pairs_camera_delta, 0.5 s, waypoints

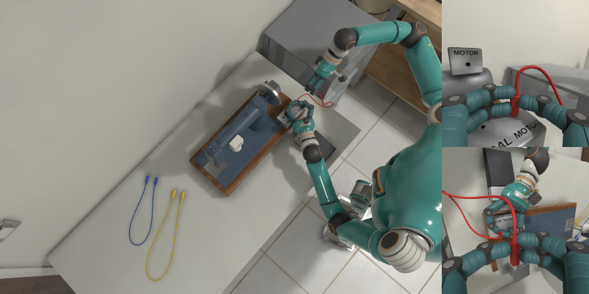R 347 -215 1361, -27 61 75, -62 48 -62, 6, tips 0 -13 128, 12 9 130, -12 11 130. L 314 -191 1493, -20 -93 30, 98 -21 1, 4, tips 0 11 129, 12 -8 130, -12 -12 130. Base. Camera 2295, -6 -31 -95

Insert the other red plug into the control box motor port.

R: position x=-1 y=-1 z=+0 grip=-6 thumb thumb_x=+0 thumb_y=+8 thumb_z=-4 index index_x=+0 index_y=-6 index_z=-3 middle middle_x=+0 middle_y=-6 middle_z=-3 | L: position x=-1 y=+0 z=+3 rotation rx=-0.5 ry=+0.2 rz=+0.0 grip=-4 thumb thumb_x=+0 thumb_y=-16 thumb_z=-11 index index_x=+0 index_y=+14 index_z=-8 middle middle_x=+0 middle_y=+14 middle_z=-8 | base forward=+0 left=+0 turn_left=+0.0
